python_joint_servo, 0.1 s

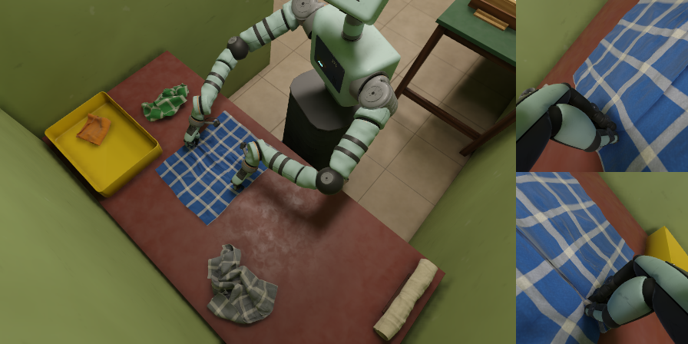R joints 66 27 -58 59 63 -55 39, 653 -86 13, 0 1 -100, 93 38 1, 0, tips 14 28 104, 17 38 104, 4 37 103. L joints 65 45 -74 95 57 -91 123, 555 167 14, 1 0 -100, -93 -37 -1, 0, tips 13 -30 105, 18 -42 105, 4 -42 105. Torso joints 234. Base. Camera 697 606 1178, -19 -36 -91, -90 44 1
right.servo_j([1.144, 0.477, -1.007, 1.029, 1.098, -0.954, 0.687])
right.gripper.move(0.000)
right.move_thumb(0.014, 0.028, 0.104)
right.move_index(0.017, 0.038, 0.104)
right.move_middle(0.004, 0.037, 0.103)
left.servo_j([1.133, 0.782, -1.300, 1.658, 1.001, -1.594, 2.147])
left.gripper.move(0.000)
left.move_thumb(0.013, -0.030, 0.105)
left.move_index(0.018, -0.042, 0.105)
left.move_middle(0.004, -0.042, 0.105)
torso.move(0.234)
base.move(0.000, 0.000, 0.000)

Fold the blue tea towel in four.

right.servo_j([1.140, 0.472, -1.009, 1.019, 1.092, -0.944, 0.682])
right.move_thumb(0.018, 0.063, 0.085)
right.move_index(0.014, 0.015, 0.089)
right.move_middle(0.005, 0.028, 0.098)
left.servo_j([1.130, 0.782, -1.302, 1.655, 0.999, -1.590, 2.144])
left.move_thumb(0.018, -0.068, 0.083)
left.move_index(0.014, -0.016, 0.090)
left.move_middle(0.004, -0.030, 0.098)
